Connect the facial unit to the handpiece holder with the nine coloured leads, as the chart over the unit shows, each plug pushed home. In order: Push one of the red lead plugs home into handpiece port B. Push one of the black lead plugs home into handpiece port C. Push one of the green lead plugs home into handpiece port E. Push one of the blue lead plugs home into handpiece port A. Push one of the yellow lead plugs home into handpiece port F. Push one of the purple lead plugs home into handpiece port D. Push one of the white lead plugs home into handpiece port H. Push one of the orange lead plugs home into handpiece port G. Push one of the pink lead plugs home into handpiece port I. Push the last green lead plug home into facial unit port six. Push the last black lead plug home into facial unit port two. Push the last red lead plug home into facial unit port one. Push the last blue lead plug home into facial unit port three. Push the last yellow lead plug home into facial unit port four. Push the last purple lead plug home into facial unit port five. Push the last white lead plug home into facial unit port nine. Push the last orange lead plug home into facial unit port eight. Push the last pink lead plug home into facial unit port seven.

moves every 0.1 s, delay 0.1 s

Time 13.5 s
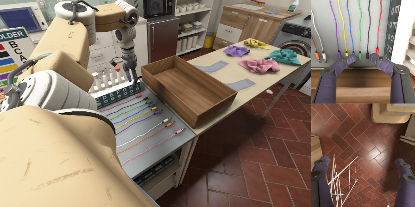C544 R624583208500600500443500582126t500426646i500574647e595490164 L470608408500600499443500582025t500521646i500480647e446529362 E555544

hold
R499503498e500502503 L499502498e502501500
R499510498e499508505 L499509498e502508500
R500516499e498514505 L500515498e502517501
R500517499e498517505 L500516498e502519501
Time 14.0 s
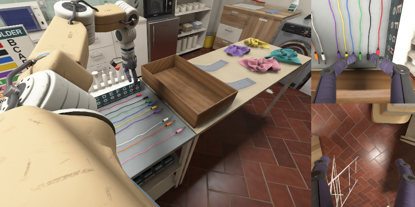C544 R624583208500600500443500582126t500426646i500574647e594489165 L470608408500600500443500582025t500521646i500480647e446528362 E555544

R500514498e498514504 L500513498e502516501
R500506498e499506503 L500505499
hold
L500498498
hold
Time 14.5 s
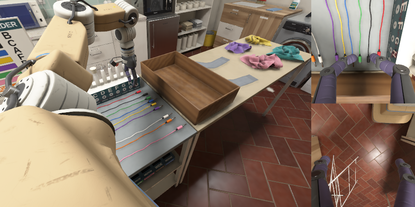C544 R624583208500600500443500582126t500426646i500574647e593488166 L470608408500600499442500582025t500521646i500480647e446528362 E555544

hold
hold
B505500500
B515500500
B522500500
B522500500
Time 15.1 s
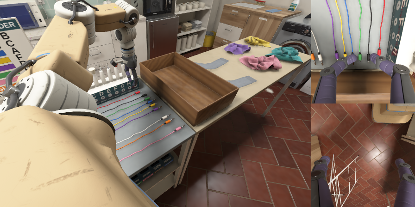C544 R625583208500600500443500582126t500426646i500574647e594488167 L471608408500600500443501582025t500521646i500480647e447528363 E555544

B518500500
hold
hold
hold
hold
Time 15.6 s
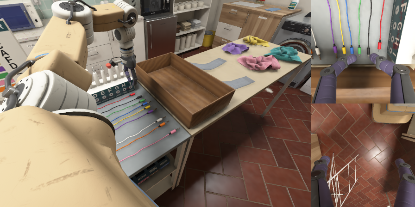C544 R624583208500600500443500582126t500426646i500574647e594488165 L470607408500600500442501582025t500521646i500480647e446528362 E555544

hold
L503504501501498499500
R499498498 L503508502503495497500
R498498497 L500510505505491494500
L498512509506487492500
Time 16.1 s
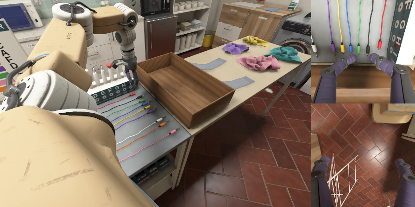C544 R624583208500600500443500582126t500426646i500574647e593488165 L471611410504600504436500577025t500521646i500480647e442530362 E555544

L497513511507486492500
L497513511508486493500
L497512510509486493500
L496512510509486493500
L496513509509487494500
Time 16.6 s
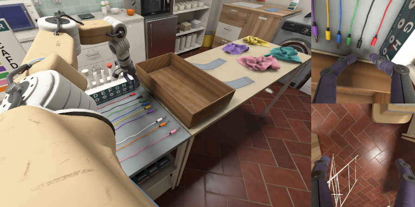C544 R624583208500600500443500582126t500426646i500574647e593488165 L470619417515597520418500557025t500521646i500480647e432537358 E555544

L497514509510486495500
L497515507510486495500
L498515505510487495500
L498513502508490496500
L499511500506493498500
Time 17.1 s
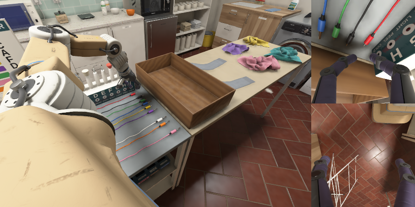C544 R624583208500600500443500582126t500426646i500574647e594488166 L469628422515591540407500536025t500521646i500480647e426541355 E555544

L499505499
L499500498501499499500
hold
L500498499
hold
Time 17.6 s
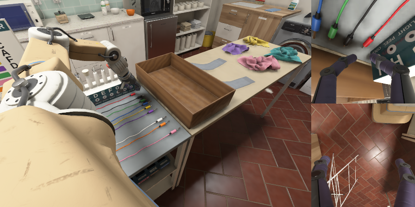C544 R624583208500600500443500582126t500426646i500574647e594488166 L468630422515589542405500533025t500521646i500480647e425541355 E555544

L500500499501500500500t500501500i500498500
L499506501504500499500
L497512503507501498500
L496515503509501497500
L496515503509500497500
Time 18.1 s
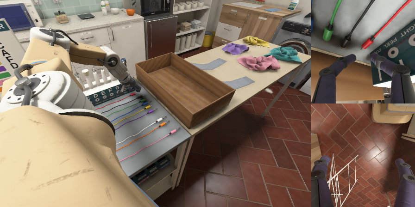C544 R624583208500600500443500582126t500426646i500574647e594488166 L468635424517585550406500533027t500522646i500478647e425542355 E555544

L497515502506500498500
L498514501
L499511500e508504503
L499507499e505505501
L499503498e503504500
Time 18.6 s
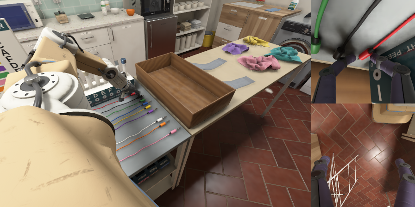C544 R624582208500600500443500582126t500426646i500574647e593488166 L467641425519582555406500533027t500522646i500479646e428544356 E555544

hold
hold
hold
L499500495497508501500
L500499493496514501500
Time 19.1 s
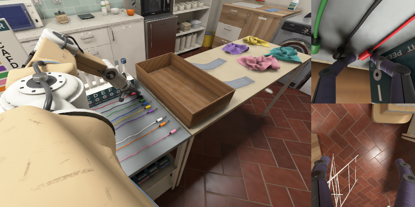C544 R624583208500600500443500582126t500426646i500574647e593488166 L467642425521582553407499538027t500522646i500479646e427544356 E555544

L499498495497510501500
L499499497499504500500
hold
hold
hold
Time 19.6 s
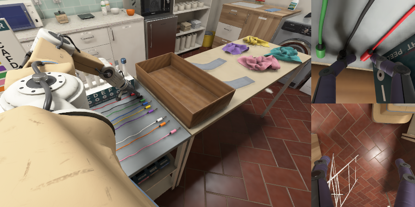C544 R624583208500600500443500582126t500426646i500574647e593488166 L467642423525583549411500546027t500522646i500479646e426544355 E555544

L500499496498508501500t500499500
L500498494496515502500t500492497i500511496
L500498493495518503500t500484494i500522491
L501498493496519503500t500480492i500528488
L502498493497518503500t500487495i500518493
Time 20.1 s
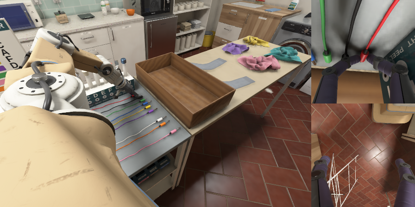C544 R624582208500600500443500582126t500426646i500574647e593488166 L468642421532587537425499567006t500513643i500490642e426544355 E555544

L501498493497516503500t500494498i500508498
L500500496498510502500t500500501i500498502
L499501499499503500500t500503502i500494503
L499501499499501500500t500503502
L500501499t500503501
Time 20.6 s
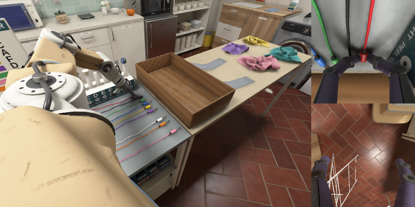C544 R624583208500600500443500582126t500426646i500574647e593488166 L468642420535589529437500578012t500515645i500486645e428544357 E555544

Lt500501501
hold
L500499499t500501501
L500491499t500503501i500497501
L500483499500499500500t500505501i500495501
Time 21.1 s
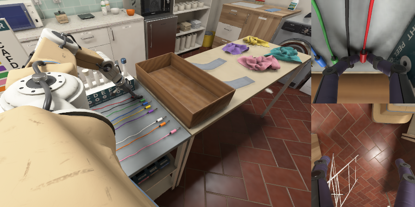C544 R624583208500600500443500582126t500426646i500574647e593488166 L468640419535589529437500578015t500516645i500485646e427543356 E555544

L500484499501495499500t500505501i500495501
L500490499502491498500
L499493500503487497500t500502500
L500493501503484497500
L500492501503483497500i500499500
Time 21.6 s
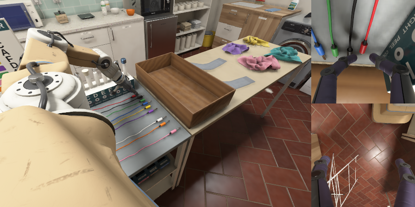C544 R624582208500600500443500582126t500426646i500574647e593488166 L468636420532587538423500564024t500521646i500480647e422542353 E555544

L501492500504483497500
L501492500504483498500
L500492501504483498500
L500494501504486498500
L500495500503490499500
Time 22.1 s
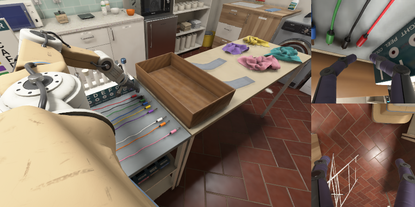C544 R624583208500600500443500582126t500426646i500574647e593488166 L468632422521582553407500538025t500521646i500480647e420542352 E555544

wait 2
L500498498500500500500
hold
L500498499500501500500i500502499
L499501498498507501500t500496499i500507498
L498503497497513502500t500500501i500501500
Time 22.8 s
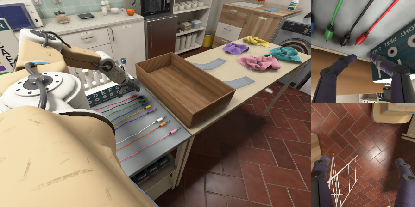C544 R624583208500600500443500582126t500426646i500574647e593488166 L468632422520582553407500536024t500521646i500480646e420542352 E555544

L498503497496516502500t500496499i500506498
L498503497496517502500t500500501i500498501
L498503496496517502500
L498503497496517502500
L498503497497516503500
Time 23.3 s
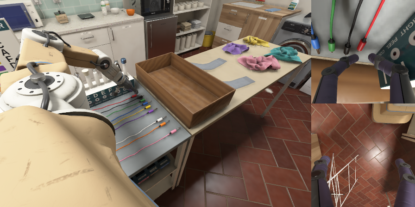C544 R624582208500600500443500582126t500426646i500574647e593488166 L467635420531587539422500562020t500519646i500482646e422542353 E555544

L499504497497515503500
L499508497498510502500
L499512498
L499511499t500501499
L499508499
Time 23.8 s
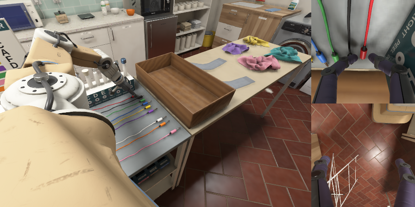C544 R624583208500600500443500582126t500426646i500574647e593488166 L467640419534589530435500576021t500519646i500482647e427544356 E555544

L499503499
hold
hold
Lt500497501i500504501
hold
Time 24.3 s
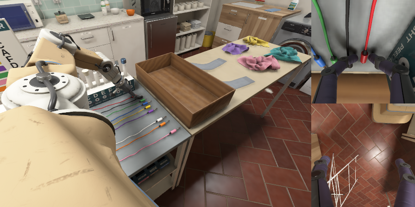C544 R624583208500600500443500582126t500426646i500574647e593488166 L467642420534589530435500576020t500518645i500482646e427544356 E555544

Lt500496500
Lt500495500i500506500
Lt500495500i500506500
Lt500495500
Lt500496498i500507497
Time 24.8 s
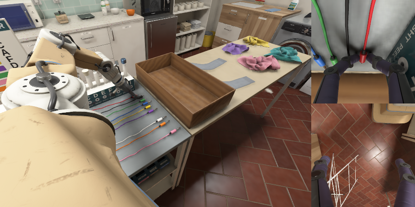C544 R624583208500600500443500582126t500426646i500574647e593488166 L467641420535589530435500576011t500514647i500486647e427544356 E555544

Lt500488494i500518491
Lt500481490i500529484
Lt500480489i500530483
L499499498
L499492497500498500500
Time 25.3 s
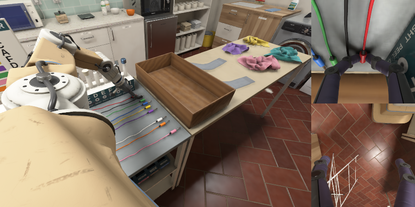C544 R624583208500600500443500582126t500426646i500574647e593488166 L467642420535589530435500576007t500511645i500489646e427544356 E555544

L499482497500495500500t500481491
L497470494500490500500t500487494i500522489
L493464490500484500500t500490496i500518492
L488465486500482500500t500487494i500521490
L485469483500482500500t500485493i500524488
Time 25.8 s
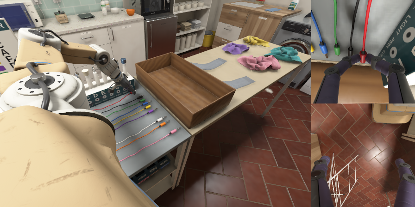C544 R624582208500600500443500582126t500426646i500574647e593488165 L464629417528589536421500562007t500512645i500488646e416541349 E555544

L481473480500481500500t500482492i500527486
L478477477499481500500t500481490i500529483
L477482475499481500500i500529484e482501481
L475485475500481500500e483503480
L474489474500481500500
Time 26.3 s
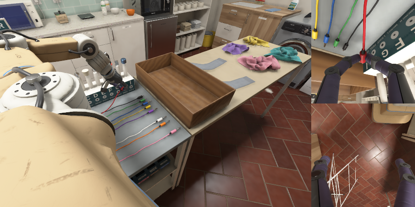C544 R624583208500600500443500582126t500426646i500574647e594488166 L453617406514589544405500531006t500511645i500489646e404541337 E555544

L473492473499481500500
L471495473499481500500
L472498475500481500500
L472501475500481500500e491500484
L471503475499481501500
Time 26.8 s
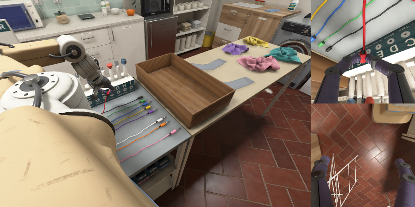C544 R624583208500600500443500582126t500426646i500574647e594489166 L437615392498589546400500495006t500511645i500489646e397540326 E555544

L471507476499481501500e495491490
L471510479500482500500e495488489
L471514481500481500500t500487494i500522489e496496492
L472517484500482500500t500489495i500519491
L473521489500483500500t500493497i500513494
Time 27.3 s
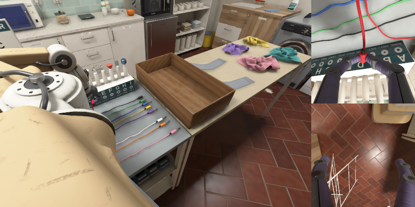C544 R624583208500600500443500582126t500426646i500574647e594488166 L421622381482589542408500460007t500511645i500488646e394538321 E555544

L474525495500485500500t500492497
L479523503500491500500t500491496i500515493
L485516508t500488495i500518492
L491508505t500486494i500521490
L498501501500500500500t500484493i500524488
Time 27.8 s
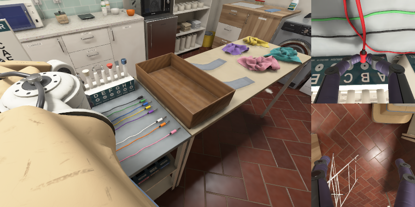C544 R625583208500600500443500582126t500426646i500574647e594488166 L409634381475589537417500444007t500512645i500489646e395541321 E555544

Lt500486493i500522489
Lt500492497i500513495
hold
L499498500500499500500t500489495i500517492
L497498503500495500500t500487494i500519490
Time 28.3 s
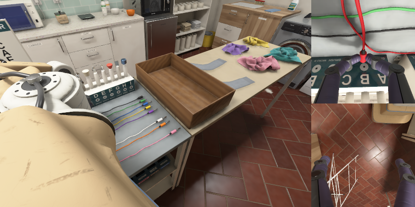C544 R625583208500600500443500582126t500426646i500574647e594488166 L409634382475589537417500444008t500512646i500488646e395541322 E555544

L495498505501493500500i500520490
L496498505501495500500
L497498503t500487494
L497498502
L497498502
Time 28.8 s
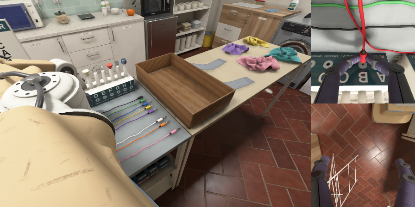C544 R625583208500600500443500582126t500426646i500574647e594488166 L407634384472589536422500438007t500512645i500489646e396541324 E555544

L496498503
L496498504
L497498503
L497498503
L497499503t500485493i500523489e499504500
